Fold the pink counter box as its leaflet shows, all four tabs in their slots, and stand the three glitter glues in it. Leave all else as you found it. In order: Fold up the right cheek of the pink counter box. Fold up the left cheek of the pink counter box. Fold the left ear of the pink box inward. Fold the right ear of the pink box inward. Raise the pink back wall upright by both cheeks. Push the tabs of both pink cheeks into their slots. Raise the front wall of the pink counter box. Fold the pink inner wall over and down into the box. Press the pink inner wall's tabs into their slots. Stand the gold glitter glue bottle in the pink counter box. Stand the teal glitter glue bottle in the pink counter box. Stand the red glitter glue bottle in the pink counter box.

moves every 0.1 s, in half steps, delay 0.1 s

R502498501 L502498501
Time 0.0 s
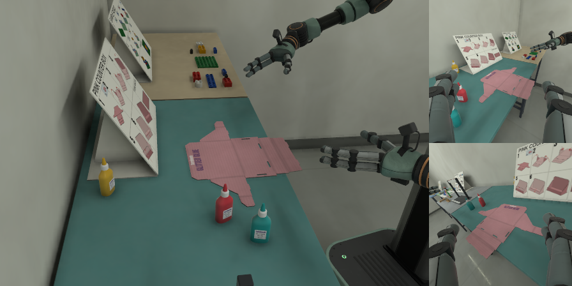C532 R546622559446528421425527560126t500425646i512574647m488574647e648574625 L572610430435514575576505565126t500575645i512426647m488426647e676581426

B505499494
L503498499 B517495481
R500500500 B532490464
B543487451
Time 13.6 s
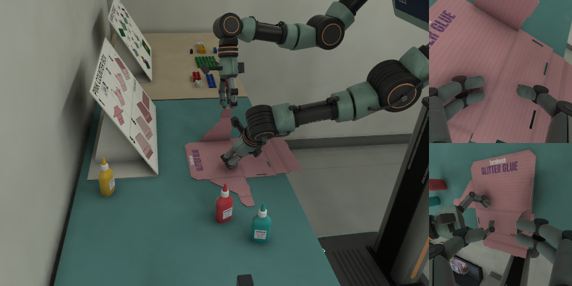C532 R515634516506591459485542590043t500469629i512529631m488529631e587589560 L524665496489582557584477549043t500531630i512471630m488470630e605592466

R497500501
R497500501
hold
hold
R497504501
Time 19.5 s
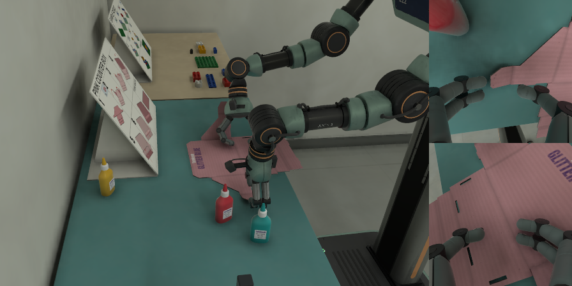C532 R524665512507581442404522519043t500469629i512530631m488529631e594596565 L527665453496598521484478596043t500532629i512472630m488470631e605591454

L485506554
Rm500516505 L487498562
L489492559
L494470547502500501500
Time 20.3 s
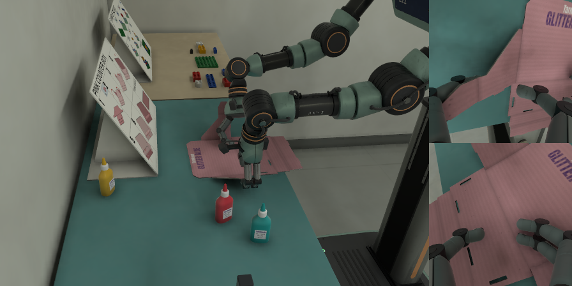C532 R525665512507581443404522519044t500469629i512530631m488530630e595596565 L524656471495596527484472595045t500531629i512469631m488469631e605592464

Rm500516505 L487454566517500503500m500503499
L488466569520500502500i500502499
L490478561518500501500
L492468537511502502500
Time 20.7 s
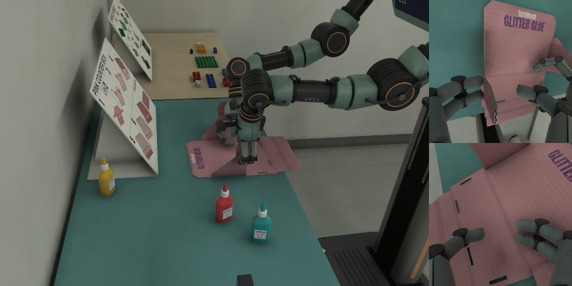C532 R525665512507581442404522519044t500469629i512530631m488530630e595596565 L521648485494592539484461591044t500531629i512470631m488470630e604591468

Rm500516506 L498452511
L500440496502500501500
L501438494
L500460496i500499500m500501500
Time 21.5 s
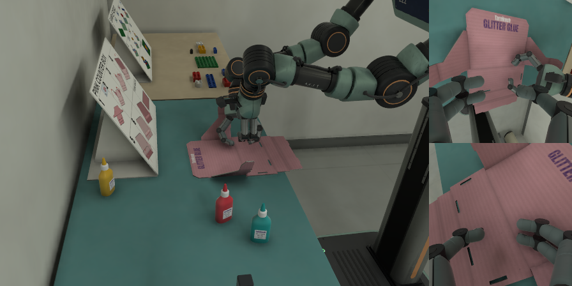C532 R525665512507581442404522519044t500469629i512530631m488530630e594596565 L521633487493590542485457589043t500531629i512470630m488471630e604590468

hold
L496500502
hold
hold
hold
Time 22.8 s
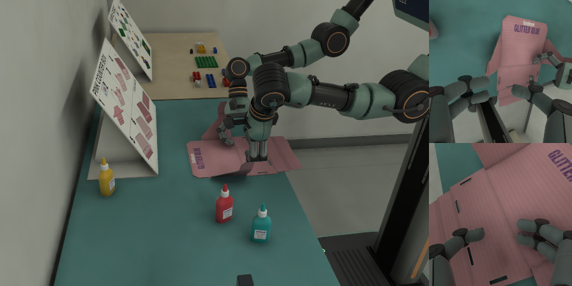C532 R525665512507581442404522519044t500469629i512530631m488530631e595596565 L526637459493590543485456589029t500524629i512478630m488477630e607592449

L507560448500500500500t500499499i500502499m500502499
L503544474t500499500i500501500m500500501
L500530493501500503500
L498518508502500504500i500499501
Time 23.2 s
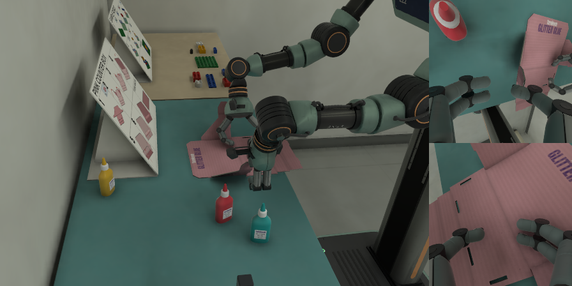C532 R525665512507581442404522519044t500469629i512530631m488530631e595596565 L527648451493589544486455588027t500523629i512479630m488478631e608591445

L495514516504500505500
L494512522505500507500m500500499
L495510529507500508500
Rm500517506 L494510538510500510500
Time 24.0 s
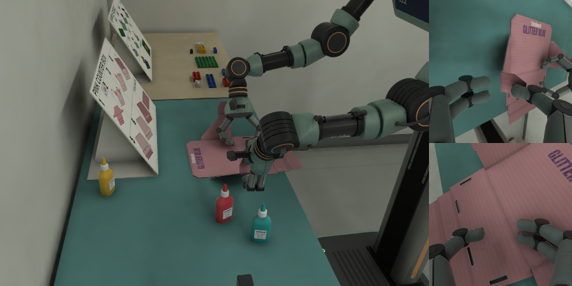C532 R525665512507581442404522519044t500469629i512530631m488530631e594596565 L524653463482581556493442581028t500523629i512478631m488478630e611594448

L487522527504500505500t500495500i500505500
L489520524i500505500m500505500
L491518520499500497500t500497501i500505500m500505500
L491514516496500495500t500503501i500505500m500505500
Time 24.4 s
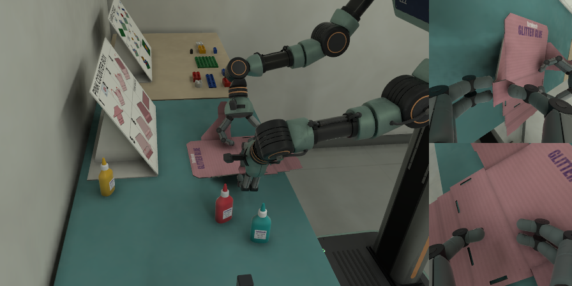C532 R525665512507581442404522519044t500469629i512530631m488530631e594596565 L522657467481579558494440580018t500518629i512483631m488483631e608593450

L494504510493500492500i500501500m500505500
L498500508492498491500m500505500
L500498504490498490500m500505500
R508516509501502491500t500505500i500496500m500504504 L500498504488500489500t500497499i500502499m500501499
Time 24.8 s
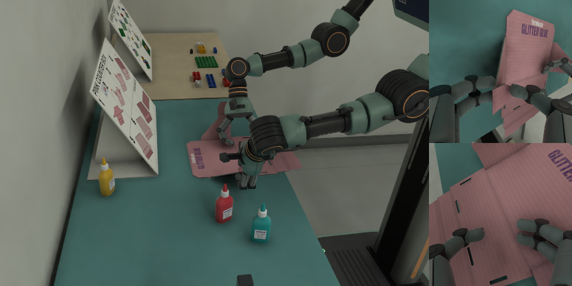C532 R525665512507581442404522519044t500469629i512530631m488530631e595596565 L522658469486583554490445583018t500522630i512484631m488488631e605591452

R508492509503512488500i500495500m500497501 Lt500493497i500504498m500502498
R506462513504522481500t500505500i500495500m500495500 Lt500491496i500506497m500504497
R501422519506534478500i500495500m500492499 Lt500492497i500506498m500505497
R494394527508542474500m500494499 Li500505498m500506497
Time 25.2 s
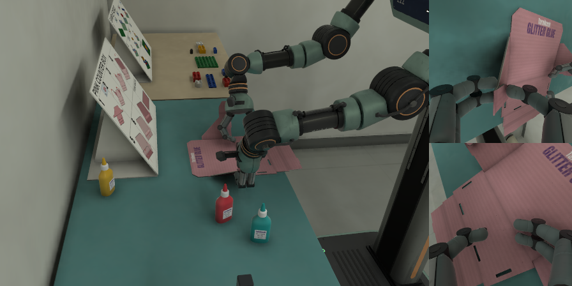C532 R524657515507583444411530533033t500475629i512524631m488526631e598599565 L521658469489585551488448585007t500514627i512489629m488491629e604590453

R490394545510544474500t500502500 Lt500496499i500504499m500506498
R479410564510544474500t500498500m500499499 Lt500496499i500504499
R468432583510544474500t500501499i500497499m500497499 Li500504499m500505499
R462454594510544474500t500499500i500499500m500499500 Lt500495499i500504499
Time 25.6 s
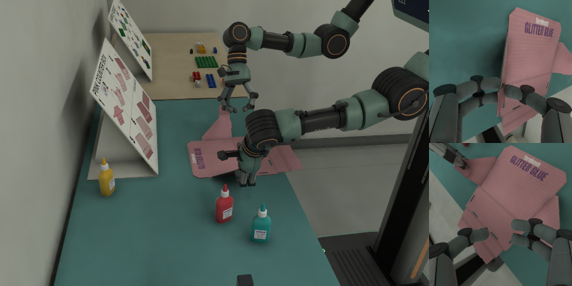C532 R520639527505586449433541562030t500475629i512522630m488522630e595598571 L521658469489585551488448585003t500513628i512492628m488493629e604590453

R462480603510544474500t500503499i500497499m500497499 Lt500494498i500505498m500506498
R464504604510544474500t500502501i500501501m500501501
R468532597512544475500t500501501
R471552587511542476500
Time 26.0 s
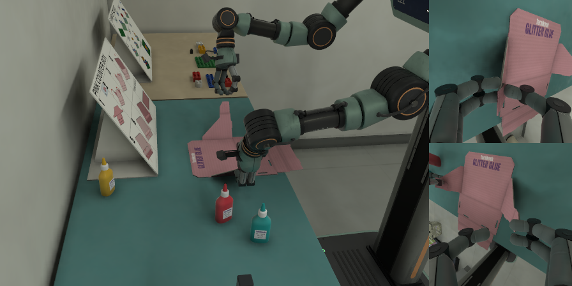C532 R512639548506589454465545582027t500477629i512521631m488521631e588593583 L521658469489585551488448585003t500513628i512493629m488493630e604590453

R484556560508534482500i500501500m500501500
R492546534507524488500
R499526513506512494500
hold
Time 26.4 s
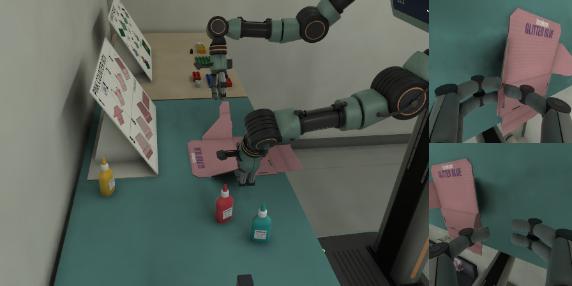C532 R509649557508590457485544589028t500477630i512522631m488522631e584590586 L521658469489585551488448584003t500513628i512493629m488493630e604590453

R503500499
hold
R504500498499500502500 Lt500494498i500506497
R509504489495502504500
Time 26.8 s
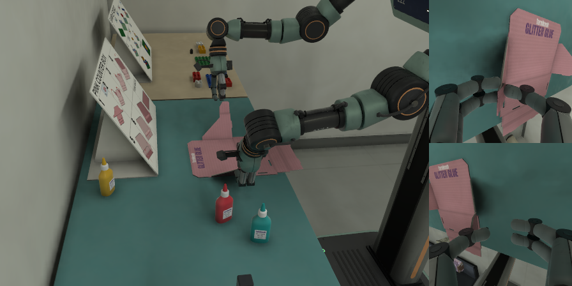C532 R509649557507590457485544589028t500477630i512522631m488522631e585590586 L521658469489585551488448584003t500513629i512493629m488493630e604590453

R514508480490504506500
R513506469486504508500
R509504461483502509500
R508510454482498508500
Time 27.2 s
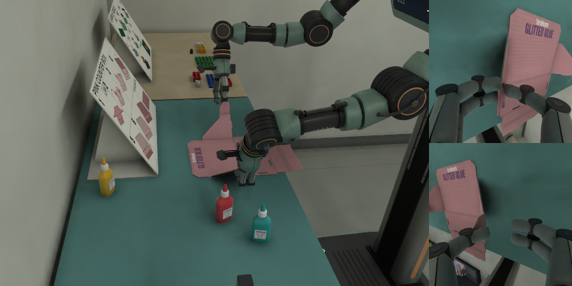C532 R511650551501586449485551585028t500477629i512522631m488522631e590594586 L521658469489585551488448584003t500513629i512493629m488493630e604590453

R505514452482498508500
R503520458485498505500
R501524466489500503500t500504500i500496500m500495500 Li500506496m500505498
R497522473494500503500t500505500i500495500
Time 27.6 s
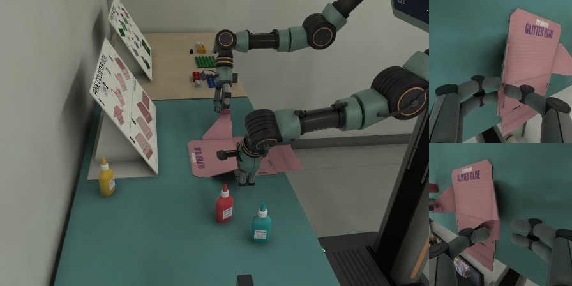C532 R511654542499580440482559579026t500478629i512521631m488521631e590595584 L521658469489585551488448584003t500513629i512493629m488493630e604590453

R497518477497500501500i500495500m500495500
R498514480501500498500t500502501i500495500m500495500
R501510482504500498500t500497501i500495500m500495500
R502504489509500496500i500495500m500495500
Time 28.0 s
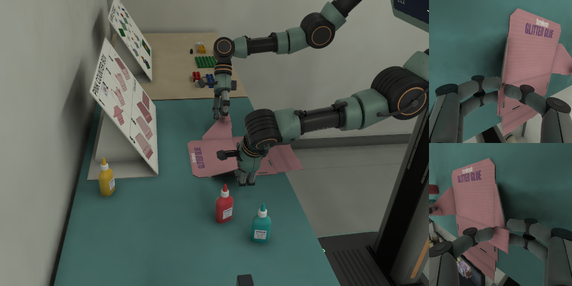C532 R510658538500580440482559578017t500481630i512515631m488515631e588594580 L521658469489585551488448584003t500513629i512493629m488493630e604590453

R503500495511502493500i500499500m500494500
R502496497514502492500m500495500 Li500507495
R504496498513500494500m500494500
R504496498509500496500t500505499i500497499m500499499
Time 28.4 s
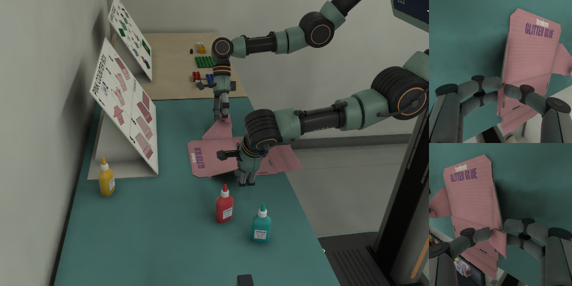C532 R511658537504585447485553583016t500478630i512514631m488510631e586592577 L521658469489585551488448584003t500513629i512493629m488493630e604590453

Rt500509496i500495497m500498497
Rt500510495i500493496m500496496
Rt500506497i500495498
Rt500504499i500495499m500494498
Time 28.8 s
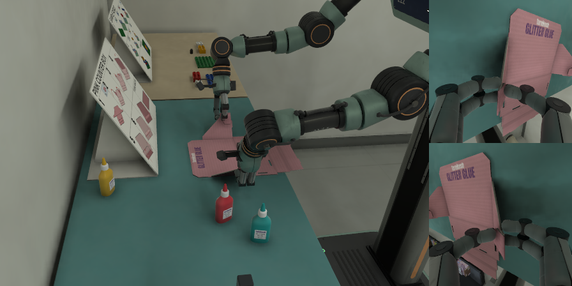C532 R511658537504585448486552584005t500486627i512508628m488508629e586592577 L521658469489585551488448584003t500513629i512493629m488493630e604590453

Rt500504500
Rt500505499i500496499m500494498
Rt500506498i500495498
R503496502i500494498m500493497 Lt500495499i500507494
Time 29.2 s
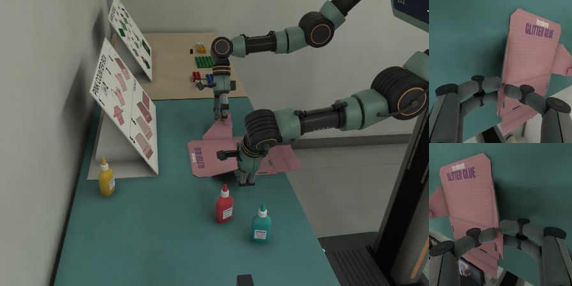C532 R511658537504585448486552584003t500487628i512507629m488507630e586592577 L521658469489585551488448584003t500513629i512493629m488493630e604590453

R505496503t500506498
R505496503i500494497
Rt500507497
hold
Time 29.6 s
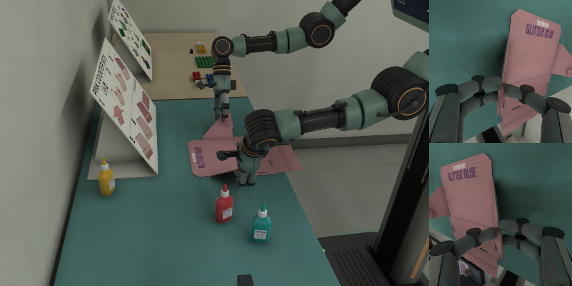C532 R511657537504585448486552584003t500486629i512506630m488506631e587592577 L521658469489585551488448584003t500513629i512493629m488493631e604590453

hold
R505494491505500496500t500509496i500493496m500492496 L499496509496502495500t500493497i500508493m500506497
R506490481508500493500t500514492i500489493m500488493 L495492518493504492500t500487493i500512490m500511494
R506488469509500496500t500516490i500487491m500486491 L493488524492502493500t500484491i500514489m500513492
R506488462509498501500t500517489i500486491m500485491 L497488526492500498500t500484491i500514490m500513492
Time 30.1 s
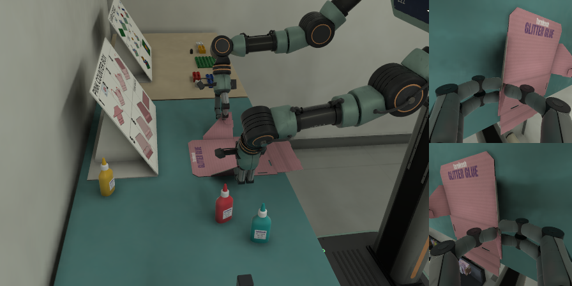C532 R512656535506587451488549586001t500487629i512506629m488505630e586591574 L520657471493587549488450586001t500513629i512494627m488494630e601587455

R508488458506498506500 L501490526491498504500
R511490458504498514500t500518488 L507490525491498511500t500484490
R519494467499498525500m500486492 L515492522492498523500m500513493
R525494477497498533500 L522492517493498533500
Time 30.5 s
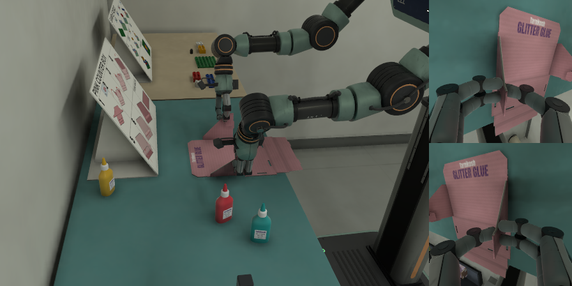C532 R512654528501589455484544588002t500486631i512505629m488505630e592596569 L520654475488589544489455589001t500513630i512495627m488494630e608594460

R529496489494498538500 L526494515494498538500
R531498495491498539500 L528496511496498539500
R529502498491498539500t500520485m500486493 L527500509496500539500t500482488
R531504499491498539500 L527502509496500539500
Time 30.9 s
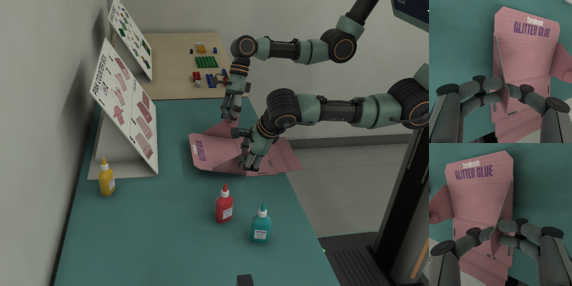C532 R517652527478585453472541587003t500486631i512505629m488505630e610605569 L525653477465585538500459591001t500513631i512495627m488494630e626605465

R533508498491498539500 L529506510495500541500
R535512499492500537500 L533508510497500537500
R539516500495500525500 L537514512498500524500
R541522501497498505500 L538520510501500505500
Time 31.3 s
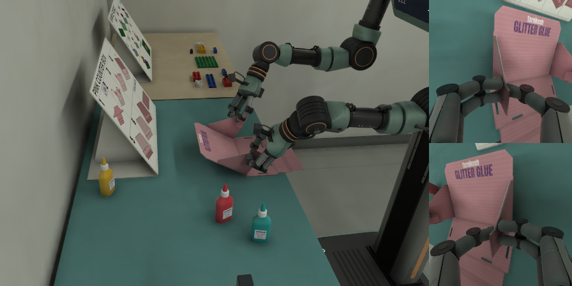C532 R522652528456574449462535585003t500486631i512505628m488505630e628610571 L530653477443574535510464593002t500513631i512495627m488494630e643610469

R537530500500498484500t500520484i500488494 L535526511505500484500t500482487i500512493
R534534501503498467500 L534530508506500469500
R530536501505500459500i500490498 L530534508508500463500i500511496m500515490
R525536501505500459500t500521483i500492500 L525534505507500460500
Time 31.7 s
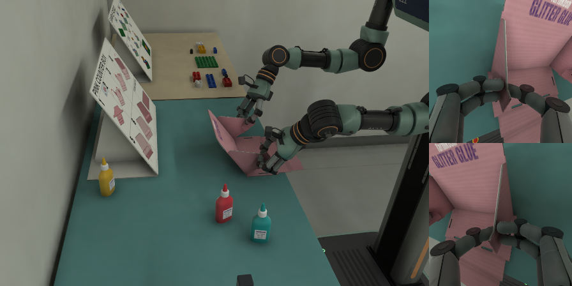C532 R530656529465579450466539586002t500485631i512503623m488506631e627610571 L537657479451579536506462592002t500514631i512496624m488492632e643610469

R517532498505498464500i500494503m500485491 L517530503508500463500i500508499m500516488
R510524499505498471500 L508522502506500469500
R505516499502498480500 L505514503504500481500t500480485i500506500m500516489
hold
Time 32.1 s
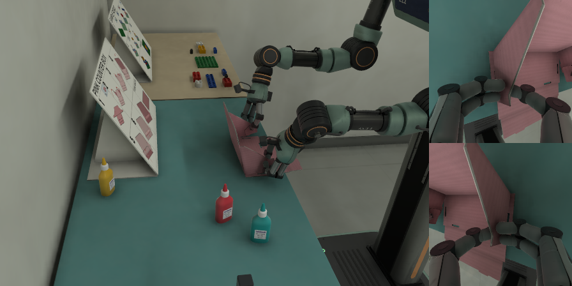C532 R533661529483587453474542587002t500485632i512503625m488505631e621609570 L540662480470587539497458591002t500515632i512497623m488494631e636609468

R504504500500500496500 L506502501502500497500t500480484i500506501m500514491
Rt500522481
R505504499
R507506500 L504504500t500479483i500505502m500515490
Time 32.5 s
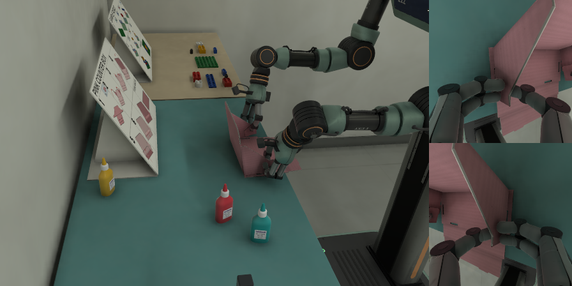C532 R533661529484587454474542587002t500485632i512503626m488506631e620609570 L540662480471587540497458591002t500515632i512497624m488494631e636608468

R510510503500500493500i500494501m500485490 L506510501501498494500
R514514508499500490500 L509518501503498490500
R511514504 L508518502i500504503
R507512500 L506514501
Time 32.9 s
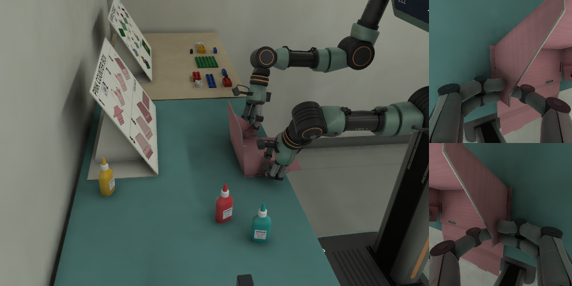C532 R534662530487588454475542587003t500485632i512503627m488506632e620609571 L541663480473588540495457590002t500515632i512497624m488494631e635608467

R506508497t500522480i500494502 L504512505
R505506496 L503510506
R504508493 L504510509500500496500t500479481i500503503
R505508491 L502512508
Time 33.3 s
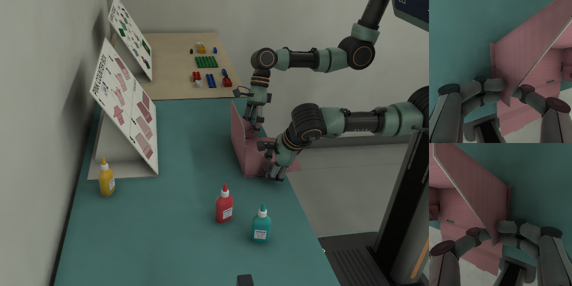C532 R534663530487588454475542587003t500485632i512504627m488506631e620609571 L541664480473587540495457590002t500515632i512497624m488494631e635608468

R505508491 L503512506i500503504
R505510491 L503512506
R504514493 L505516503i500503506
R505518496 L504522500
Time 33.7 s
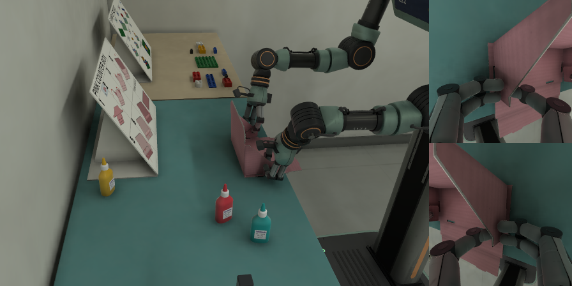C532 R534663529487588454476542587003t500485632i512504627m488506631e620609570 L541664481473588539495458590002t500515631i512496624m488494630e635608468

R505524496t500522479i500495502 L504528500
R505528496 L504530500t500480485i500510496
R505528496t500521485i500489496 L504530500
Lm500513494
